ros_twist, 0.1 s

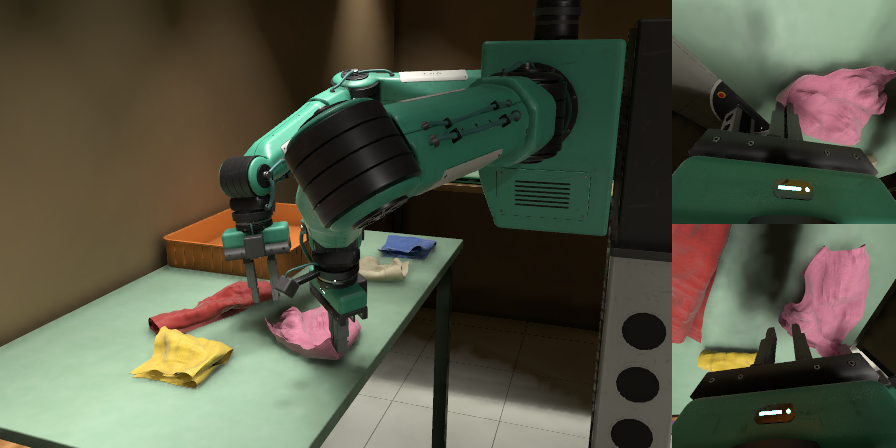R 492 236 78, -14 1 -99, -92 -37 12, 24. L 334 288 35, 6 -21 -98, 74 -65 18, 2. Base. Camera -22 1191 489, 36 -90 -26, -93 -37 -1

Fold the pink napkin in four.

right_twist: {linear: {x: -0.001, y: 0.006, z: -0.005}, angular: {x: -0.02, y: 0.03, z: 0.00}}
right_gripper: {position: 0.024}
left_twist: {linear: {x: 0.000, y: 0.000, z: 0.000}, angular: {x: 0.00, y: 0.00, z: 0.00}}
left_gripper: {position: 0.003}
cmd_vel: {linear: {x: 0.000, y: 0.000}, angular: {z: 0.00}}
